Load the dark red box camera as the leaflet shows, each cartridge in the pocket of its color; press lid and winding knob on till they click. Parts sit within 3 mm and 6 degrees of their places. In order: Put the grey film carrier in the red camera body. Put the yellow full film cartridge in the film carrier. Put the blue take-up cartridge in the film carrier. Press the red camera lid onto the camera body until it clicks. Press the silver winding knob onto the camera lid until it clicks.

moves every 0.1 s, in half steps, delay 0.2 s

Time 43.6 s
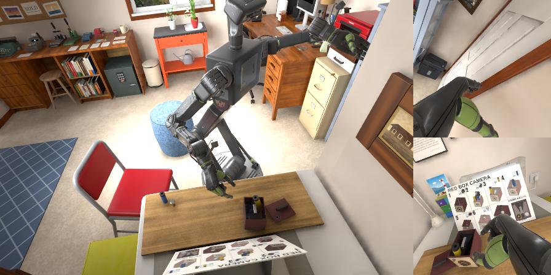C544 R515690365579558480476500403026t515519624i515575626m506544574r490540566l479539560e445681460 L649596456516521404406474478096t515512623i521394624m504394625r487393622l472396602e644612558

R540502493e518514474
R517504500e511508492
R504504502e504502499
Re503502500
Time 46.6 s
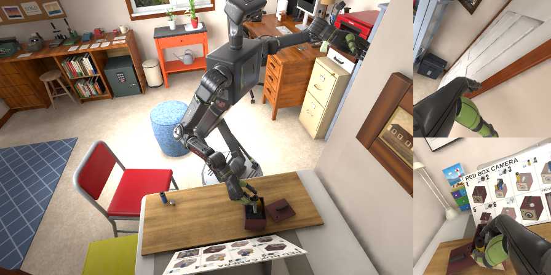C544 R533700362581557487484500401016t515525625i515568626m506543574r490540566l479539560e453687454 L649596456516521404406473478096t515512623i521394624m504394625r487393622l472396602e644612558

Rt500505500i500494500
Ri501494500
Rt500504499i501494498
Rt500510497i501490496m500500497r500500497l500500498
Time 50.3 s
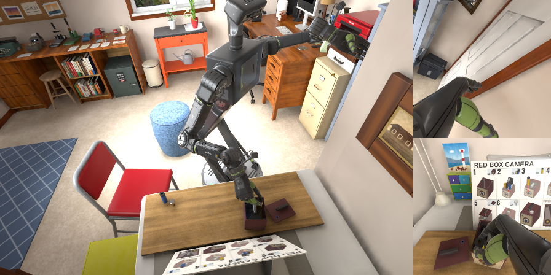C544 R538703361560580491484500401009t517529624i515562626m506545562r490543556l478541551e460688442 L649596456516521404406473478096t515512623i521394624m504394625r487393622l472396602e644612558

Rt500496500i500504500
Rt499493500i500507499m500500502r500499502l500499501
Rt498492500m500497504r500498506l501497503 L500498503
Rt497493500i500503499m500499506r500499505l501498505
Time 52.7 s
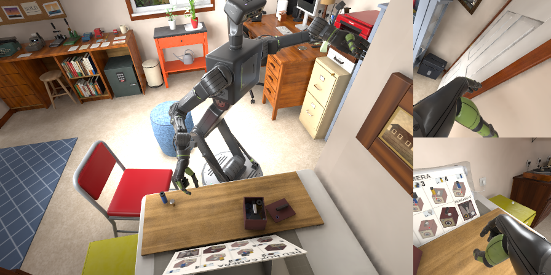C544 R461698376546575453428500430017t515524624i515569625m507543574r490540566l478539559e446676492 L649596456516521404406474478096t515512623i521394624m504394625r487393622l472396602e644612558

R386502523499526498500e491474529
R396502521497520500500
R416506517498514501500
R445510513500510500500
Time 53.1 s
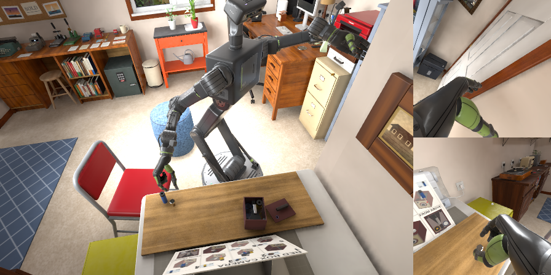C544 R436699381538574444417500445017t515524624i515569625m507543574r490540566l478539559e444670499 L649596456516521404406474478096t515512623i521394624m504394625r487393622l472396602e644612559

R473510507
R491508501
R497504500
R500502500
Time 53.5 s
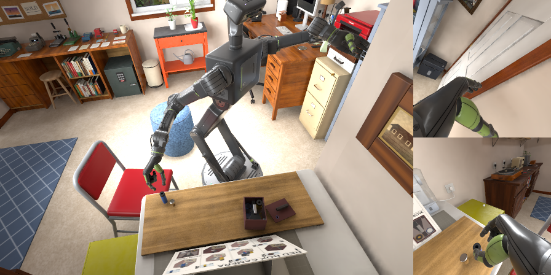C544 R428701383535574442414500448017t515524624i515569625m507543574r490540566l478539559e444669500 L649596456516521404406474478096t515512623i521394624m504394625r487393622l472396602e644612559

hold
hold
hold
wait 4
R503498498
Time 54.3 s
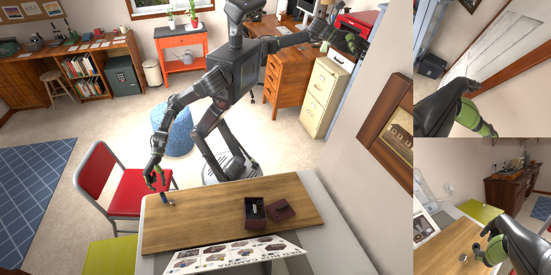C544 R427702383535574442414500448017t515524624i515569625m507543574r490540566l478539559e444669500 L649596456516521404406474478096t515512623i521394624m504394625r487393622l472396602e644612559

hold
hold
hold
R504514495t500497500i500503500
R506530488
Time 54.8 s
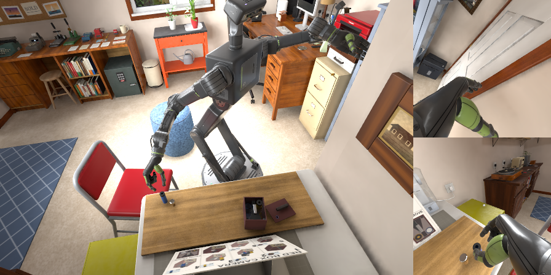C544 R428702383535574442414500448017t515524624i515569625m507543574r490540566l478539559e444669499 L649596456516521404406474478096t515512623i521394624m504394625r487393622l472396602e644612559

R508534487
R507530490
R507522493
R504516495
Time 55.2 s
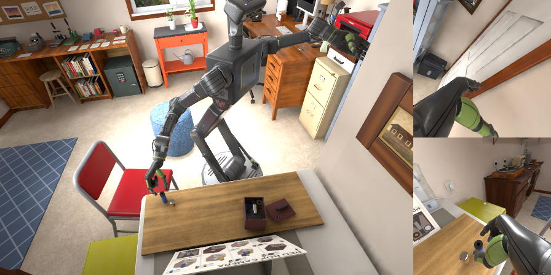C544 R429709380535574442414500448021t515521624i515572625m507543574r490540566l478539559e446674497 L649596456516521404406474478096t515512623i521394624m504394625r487393622l472396602e644612559

R503510498
R502504499
hold
hold
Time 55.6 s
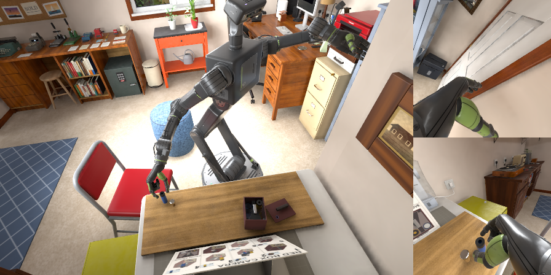C544 R430711379535574442414500448021t515521624i515572625m507543574r490540566l478539559e447675496 L649596456516521404406474478096t515512623i521394624m504394625r487393622l472396602e644612559

Rt500505500i500496500
hold
Rt500505500i500496500
Rt500504500i500496500
Rt500504500i500496500
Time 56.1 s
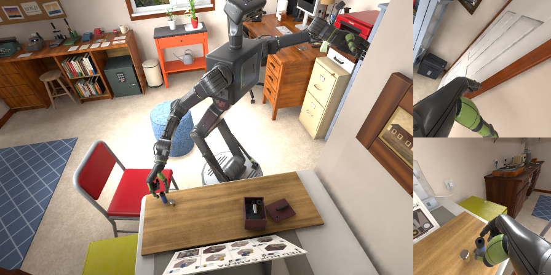C544 R430711379535574442414500448015t515526624i515569625m507543574r490540566l478539559e447675496 L649596456516521404406474478096t515512623i521394624m504394625r487393622l472396602e644612559

Rt500504500i500496500
Rt500504500i500496500
Rt500501500i500498500
Rt501505498i501494498m500500499r500500499l500501499
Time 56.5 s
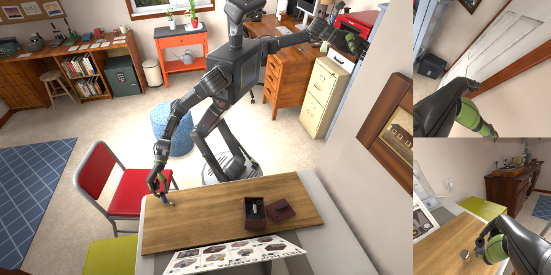C544 R430711379535574442414500448010t515529624i515565626m507543574r490540566l478539559e447675496 L649596456516521404406474478096t515512623i521394624m504394625r487393622l472396602e644612559

Rt501510497i502489497m500500497r500500497l501500497
R500496500t501512496i502488496l501501497
R500482500500498500500t501512497m500500497r500500497
R504462499500496500500t501512497i501488497m500500497r500500497l501501498
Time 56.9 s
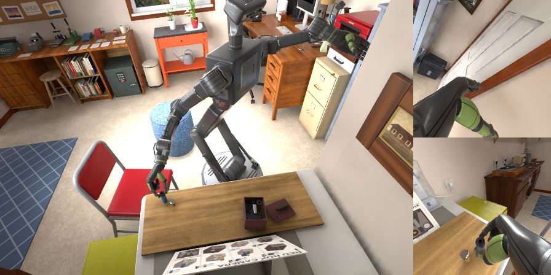C544 R430711379535574442414500448008t515530624i516564625m507543572r490540563l479539557e447675496 L649596456516521404406474478096t515512623i521394624m504394625r487393622l472396602e644612559

R518440497500488500500t501512497i501489497m500500497l500500498
R534426493500476500500t501507498i500493498m500500497r500500497l500500498e460456499
R564436486500464500500t501504499i500496499m500500497l500500498e472474488
R594456479500456500500t501506499i501494499m500500497r500501497l500501498e485496476
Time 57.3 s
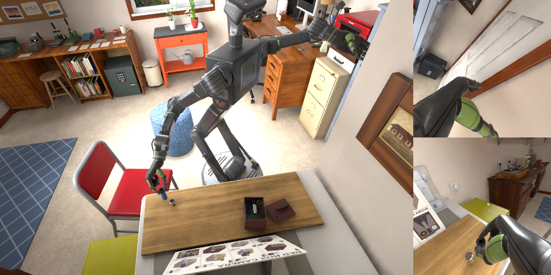C544 R433699379540574446420500440007t515531624i515563625m507543568r490540560l479540554e441668496 L649596456516521404406474478096t515512623i521394624m504394625r487393622l472396602e644612558

R610470477500450500500t501508498i501492498m500500497e490510463
R613476475500446500500t501509497i502491497m500501498l500501499e486508453
R608480476500444500500t501511497i502489497m500501498r500501499l500501499e491516440
R604482476499442498500t501512497i502488497r500501499l500501499e501528430
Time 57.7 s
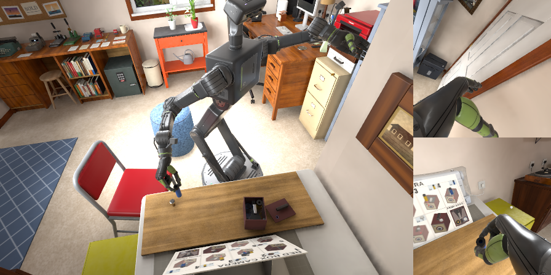C544 R456692374557574464446500416008t515531624i515563625m507544564r490541558l478541552e438669488 L649596456516521404406473478096t515512623i521394624m504394625r487393622l472396602e644612559

R604482476499442498500i501488496m500501499r500501499e495518422
R604480476500444500500t501513497i501487496r500501499e484496413
R605480478500444500500t501514496
R608482478500444500500i502487496r500501499
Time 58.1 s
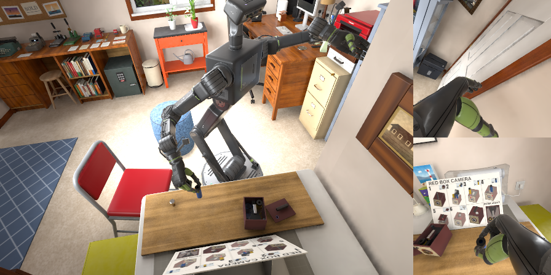C544 R480688370567574491487499401008t515531624i515563625m507545563r490542557l478542551e437672471 L649596456516521404406474478096t515512623i521394624m504394625r487393622l472396602e644612558

R611482476500446500500
R616480475500448500500
R618480476500452500500
R614486479500458500500
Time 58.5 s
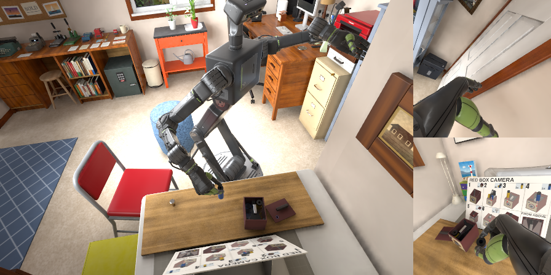C544 R505684365565574519529499404007t515531624i515563625m507545563r490543556l478542551e437669447 L649596456516521404406474478096t515512623i521394624m504394625r487393622l472396602e644612558

R594496483499472498500
R571504488499484498500
R536510496500492500500
R511512502
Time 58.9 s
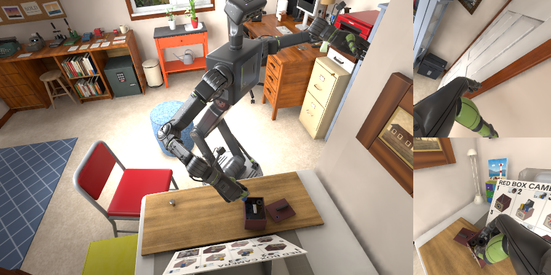C544 R526684361558574534551499414007t515531624i515563625m507545563r490543556l478542551e443665427 L649596455516521404406473478096t515512623i521394624m504394625r487393622l472396602e644612558

R502508503t502512497i502489497
R500504503499502498500t501507498i501493498
Rt501506499i501495499r500500501
Rm500500501l501499501
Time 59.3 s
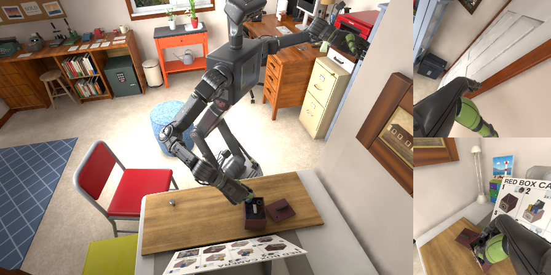C544 R527686361558574535552499415008t515531624i516563625m507545563r490543556l478542551e444665427 L649596456516521404406474478096t515512623i521394624m504394625r487393622l472396602e644612559

Rm500499502
Ri500493498r500500501
hold
hold
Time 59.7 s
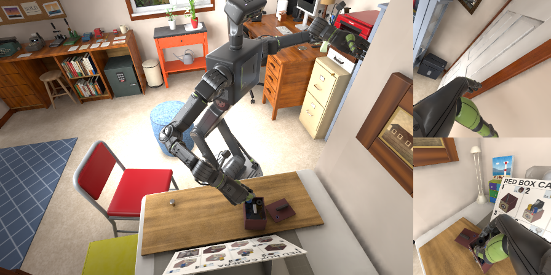C544 R527686361558574534552499414008t515531624i515564626m507544564r490543557l479541552e444666427 L649596455516521404406474478096t515512623i521394624m504394625r487393622l472396602e644612559

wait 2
R498496504
hold
R499496506
hold
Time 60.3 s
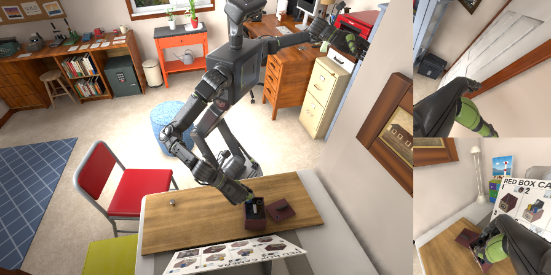C544 R527686361558574534552499414008t515531625i515564625m507544565r490543558l479541552e444666427 L649596455516521404406474478096t515512623i521394624m504394625r487393622l472396602e644612559

hold
R502500503498500501500
R504504505
R502510506
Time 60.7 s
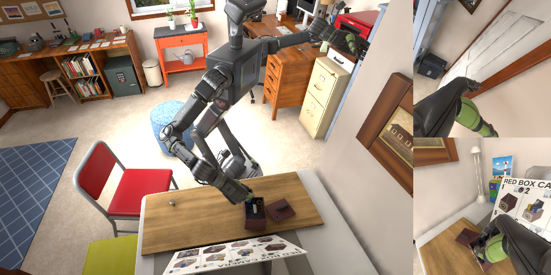C544 R527686361558574534552499414008t515531625i515564625m507544565r490543558l479541552e444666427 L649596455516521404406474478096t515512623i521394624m504394625r487393622l472396602e644612559

R501518504
R500524503
R500528503
R500526503
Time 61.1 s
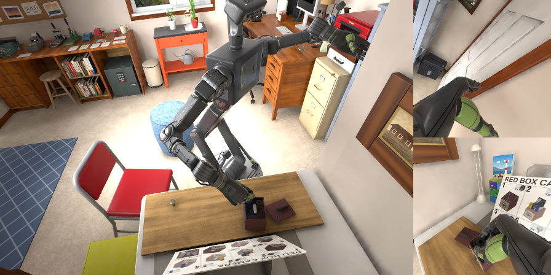C544 R528690362558574534552499414008t515531625i515564625m507544565r490543558l479541552e445667428 L649596455516521404406473478096t515512623i521394624m504394625r487393622l472396602e644612558

R500522503
R498518504
R500512503
R500508503e498498501
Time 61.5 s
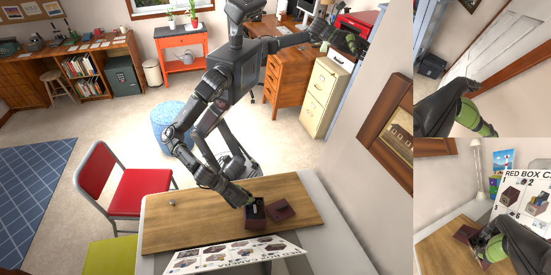C544 R527696362558574534552499414008t515531625i515564625m507544565r490543558l479541552e446669429 L649596455516521404406474478096t515512623i521394624m504394625r487393622l472396602e644612558

R500508503
R500508503
R500506503
R500502503
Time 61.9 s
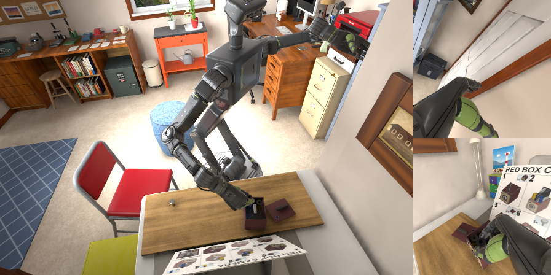C544 R527699362558574534552499414008t515531625i515564625m507544565r490543558l479541552e446670429 L649596455516521404406474478096t515512623i521394624m504394625r487393622l472396602e644612559

hold
hold
hold
R500502503
R500508503
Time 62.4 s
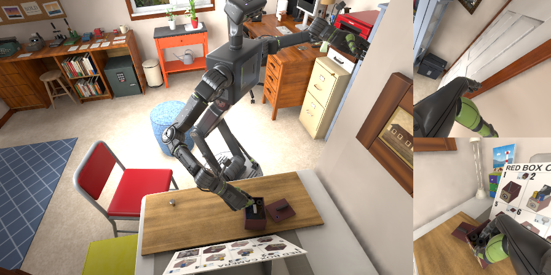C544 R527700362558574534552499414008t515531625i515564625m507544565r490543558l479541552e446670430 L649596455516521404406473478096t515512623i521394624m504394625r487393622l472396602e644612559

R500510503
R500510503
R500510503
R500506503
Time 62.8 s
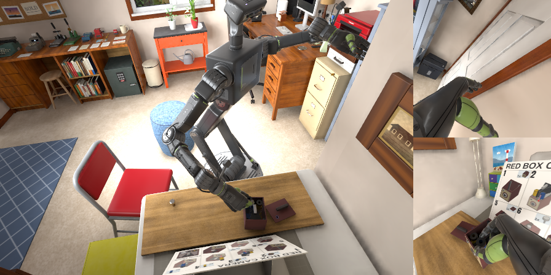C544 R527702362558574534552499414008t515531625i515564625m507544565r490543558l479541552e447671430 L649596455516521404406474478096t515512623i521394624m504394625r487393622l472396602e644612559

hold
Rt499508498i501492498
Rt499509497i502491497m500501499r499500499
Rt499511497i502490497l500501499
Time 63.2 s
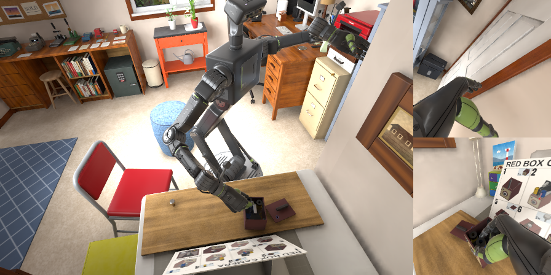C544 R527703361558574534552499414008t516531625i515563625m507544565r490543558l479541552e447671430 L649596456516521404406474478096t515512623i521394624m504394625r487393622l472396602e644612559

Rt499509498i501492498r500500499
Rt500503500i500498500m500499500r501500500l501500500
Rt500498500i499502500m500499501l500499501
Rt500496500i500503500r500500501
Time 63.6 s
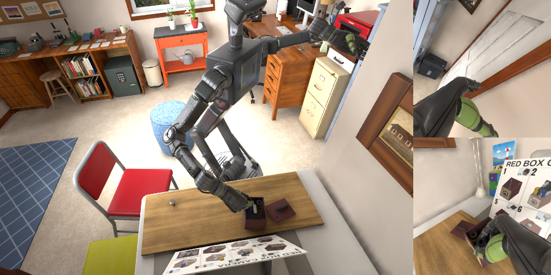C544 R527703362558574534552499414008t516531624i516563625m507545564r490543557l478542551e447671430 L649596456516521404406474478096t515512623i521394624m504394625r487393622l472396602e644612559

Rt500494500i500505500
Rt499493500m500499503r500499502l500500502
Rt498493500m499500506l500500503
Rm499500506r500497504l500499503
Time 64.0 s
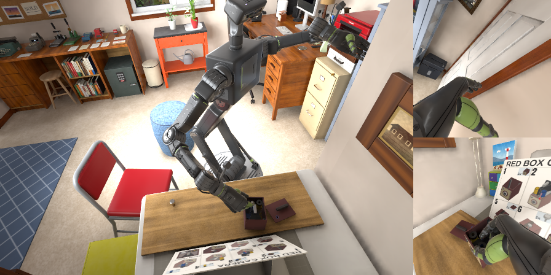C544 R528703361558574534552499414013t517528624i515568625m507544565r490542558l478541552e447671430 L649596455516521404406473478096t515512623i521394624m504394625r487393622l472396602e644612559

Rt499500500m500500506r500497504
R498494501m500499503l500500502
R500490503m500500502r500500502l501500502
R501478502m500501502r499501503l501499504
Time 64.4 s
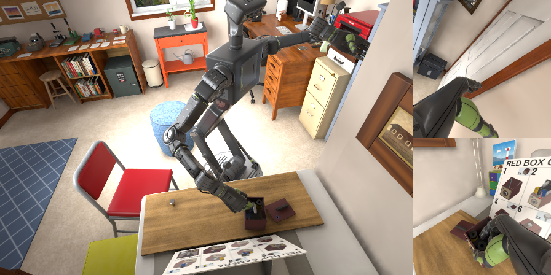C544 R528703362558574534552499414018t515523624i515570626m506543572r491539562l478540556e447671430 L649596455516521404406474478096t515512623i521394624m504394625r487393622l472396602e644612559

R507466503498496501500l501499503
R527472503496482505500
R547484500493466507500r500501501
R556492499490456510500
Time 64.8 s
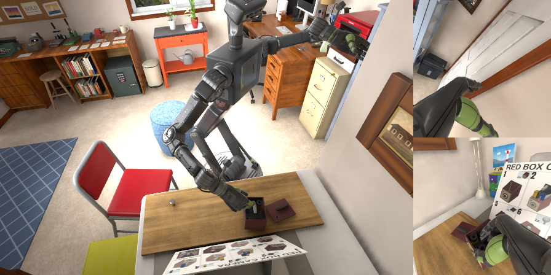C544 R529699362556575535554499416018t515524624i515570626m507544574r490540565l479539559e447669426 L649596455516521404406474478096t515512623i521394624m504394625r487393622l472396602e644612559

R556494499487450512500
R552496500485448511500
R547494500484448509500
R546494501483448507500
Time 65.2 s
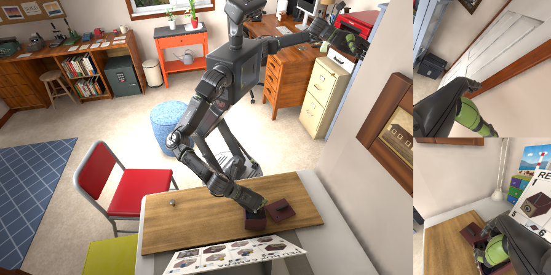C544 R540698361536582545580499439018t515524624i515570626m507544574r490540566l479539560e459664411 L649596455516521404406473478096t515512623i521394624m504394625r487393622l472396602e644612558

R544496503483448507500
R545498504482448506500
R547498503481450501500
R550500504481450501500
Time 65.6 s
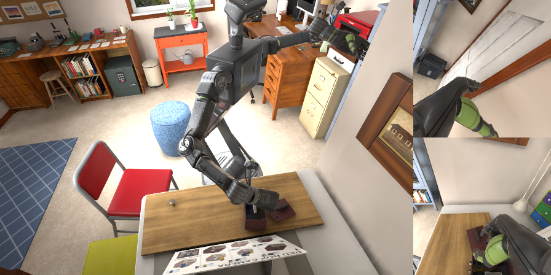C544 R549698361512589544597499476018t515524624i515570626m507544574r490540566l479539560e475662401 L649596455516521404406473478096t515512623i521394624m504394625r487393622l472396602e644612559

R550504504480448500500
R551516505480448497500
R551528505483452497500
R538542505490468497500
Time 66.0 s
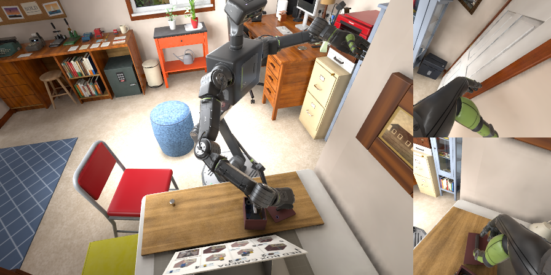C544 R560700361497595532599498515018t515524624i515570626m507544574r490540566l479539560e494661397 L649596455516521404406473478096t515512623i521394624m504394625r487393622l472396602e644612559

R522550504496486498500
R507540503
R501520502
R498508501
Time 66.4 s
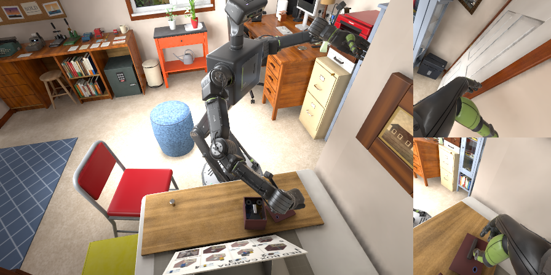C544 R567710361492596525594499535018t515524624i515570626m507544574r490540566l479539560e505661397 L650596456516521404406473478096t515512623i521394624m504394625r487393622l472396602e644612559

R500502503
hold
hold
hold
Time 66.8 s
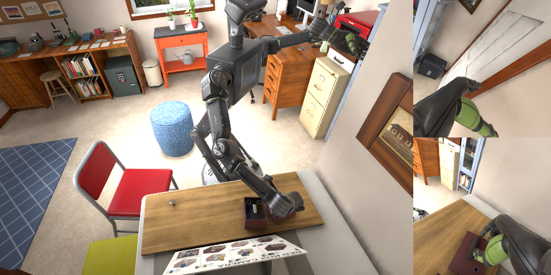C544 R567712361492596525594499534018t515524624i515570626m507544574r490540566l479539560e505661397 L649596456516521404406474478096t515512623i521394624m504394625r487393622l472396602e644612559

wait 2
R497502502497500500500t500488500i500512500
R497510502t500480500i500520500
R496516505t500482500
R497520507
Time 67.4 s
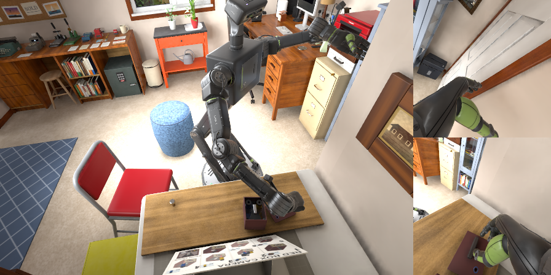C544 R567713361492597524594499534027t515518625i515576626m507544575r490540566l479539560e505662397 L649596456516521404406473478096t515512623i521394624m504394625r487393622l472396602e644612559

R499526506
R499530506
R497526507
R496516505
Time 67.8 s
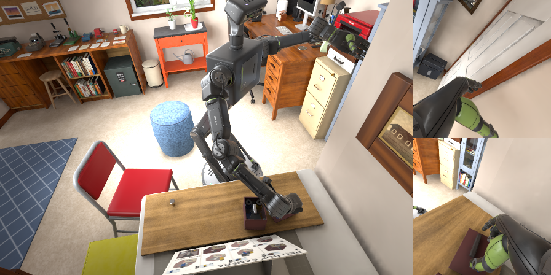C544 R567719361492597524594499534048t515504624i515589626m507544575r490540566l479539560e506663398 L649596456516521404406473478096t515512623i521394624m504394625r487393622l472396602e644612559

R498508504
R500504503
hold
hold
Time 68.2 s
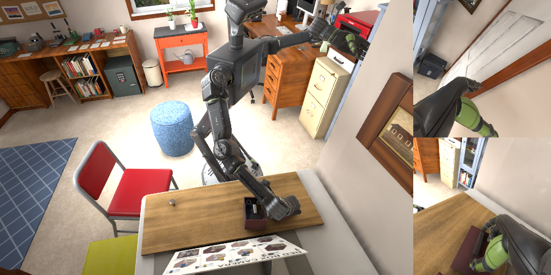C544 R566723362492597524594499534048t515504624i515590626m507544575r490540566l479539560e507664399 L649596456516521404406473478096t515512623i521394624m504394625r487393622l472396602e644612559

Rt500505500i500496500
hold
Ri500496500
Rt500505500i500496500
Rt500505500i500496500
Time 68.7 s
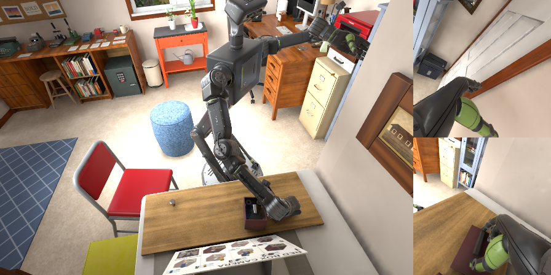C544 R566723362492597524594499534044t515506624i515586626m507544575r490540566l479539560e507664399 L649596456516521404406473478096t515512623i521394624m504394625r487393622l472396602e644612559

Ri500496500
Rt500504500i500501500
Rt500504500i500501500
Rt500504500
Rt500504500
hold
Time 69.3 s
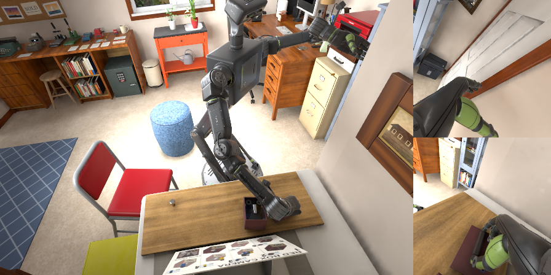C544 R566723362492597524594499534038t516511624i515585626m507544574r490540566l479539560e507664399 L649596456516521404406473478096t515512623i521394624m504394625r487393622l472396602e644612559

Rt500504500
Ri500496500m500500499
Rt500511499i501488499m500500497r500500497l500500498
Rt500518498i501481498
Rt500519497i501482498m500500497r500500497l501500497
R500496503t500521497i501481498m500500497r500500497
R500480503t501521497m500500497r500500497l501501497
R500460503t501520497m500500497r500500497
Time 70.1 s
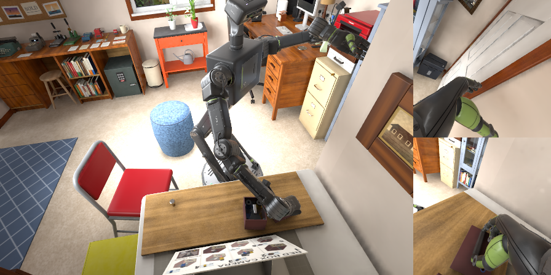C544 R566723362492597524594499534035t515513624i515582625m507544570r490540562l479539557e507664399 L649596456516521404406473478096t515512623i521394624m504394625r487393622l472396602e644612559

R497434502m500500497r500500497l500500498
R496414501502502499500m500500497r500501497l500500498
R490410500502516499500
R484420499502530499500m500500497r500501498l500501498
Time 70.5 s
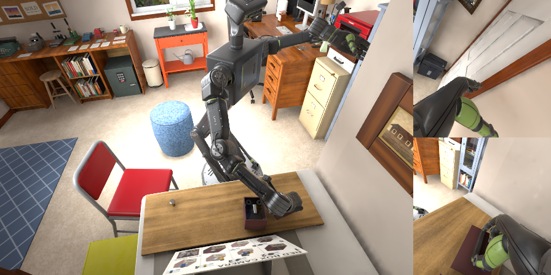C544 R566710362493597524594499534035t515513624i515583625m507544566r490540559l479540554e502662397 L649596455516521404406473478096t515512623i521394624m504394625r487393622l472396602e644612559

R478440496502544499500e428496500
R474456494503552500500
R471470494503556498500m500501499r499501499l500501499
R471478494503558498500
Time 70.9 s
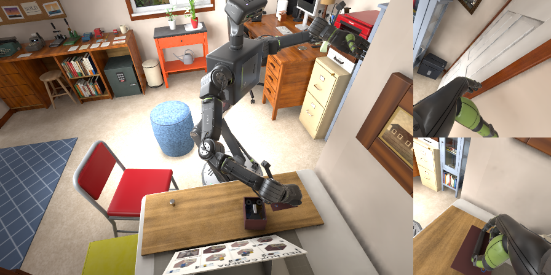C544 R562696361501597526600498504035t515513624i515583625m507544564r490541557l478541552e486661398 L649596456516521404406474478096t515512623i521394624m504394625r487393622l472396602e644612559

R470484492503556498500
R470488492502556499500
R471492494502556499500
R469494495500556497500
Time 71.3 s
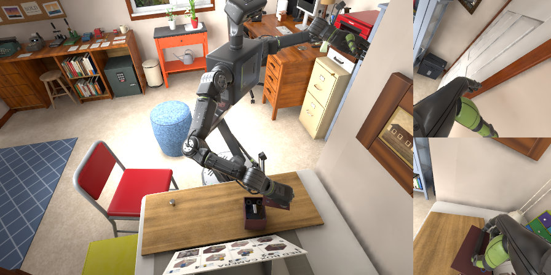C544 R556693358513596525592497461035t515514624i515583625m507545563r490542556l478542551e470660402 L649596455516521404406474478096t515512623i521394624m504394625r487393622l472396602e644612559

R469496495500556497500
R469498495502556499500
R468498494502556499500e472510526
R468500494500556497500
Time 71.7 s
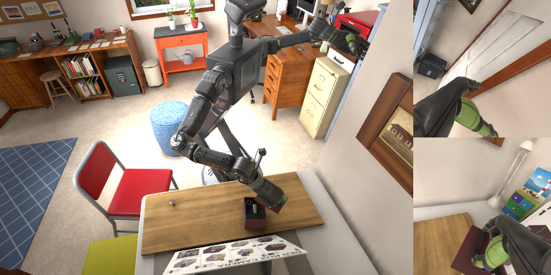C544 R549693356524595518568496426035t515514624i515583625m507545563r490542556l478542551e458658407 L649596456516521404406474478096t515512623i521394624m504394625r487393622l472396602e644612559

R468502494499558498500
R468502494500558500500
R464502491502556499500
R461504491499554498500
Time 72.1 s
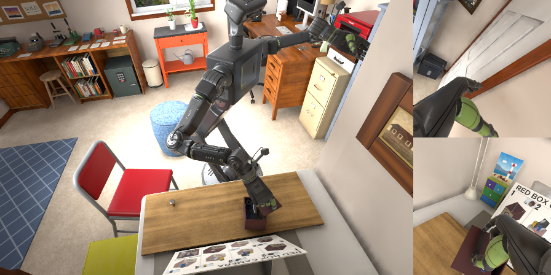C544 R543693354531595506531496405035t515514624i515583625m507545563r490542556l478542551e455664414 L649596456516521404406474478096t515512623i521394624m504394625r487393622l472396602e644612559

R464508491500546500500
R470512492500536500500
R480512497500520500500
R491512501
